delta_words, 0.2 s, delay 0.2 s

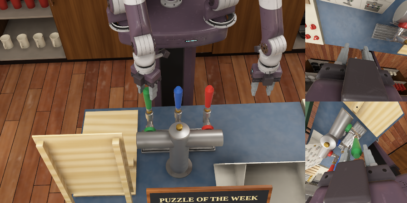R -66 958 850, 0 100 1, -78 -1 62, 42. L 348 1009 883, 0 100 1, -100 0 1, 44. Base. Camera 1326, -4 76 64, 100 5 0

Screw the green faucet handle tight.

R up 1 ccw 54 L right 0 B500500500
